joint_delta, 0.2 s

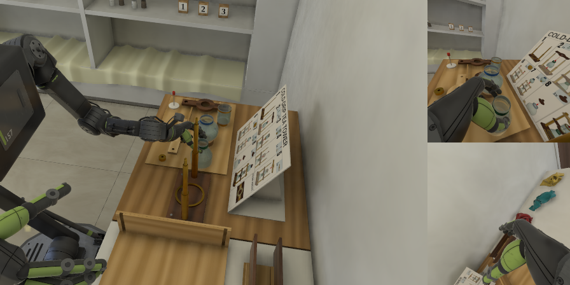R joints 62 102 -26 113 -86 58 -68, 443 -417 1306, 70 65 -29, 57 -75 -33, 96, tips 15 -12 123, 21 106 124, 4 106 125, -13 107 122, -28 104 102. L joints 24 11 -28 98 -31 -90 121, 580 220 881, 71 -6 -70, -9 -100 0, 55, tips 15 -12 125, 23 -83 125, 6 -82 125, -10 -40 66, -21 -39 59. Torso joints 430. Base. Camera 607 -656 1699, 2 73 -68, 100 4 7

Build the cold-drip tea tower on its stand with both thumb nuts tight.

Ri500500500r500500500 L500500500501500499500498t500498500i501503500m500503500r500500500l500500500 B500500500
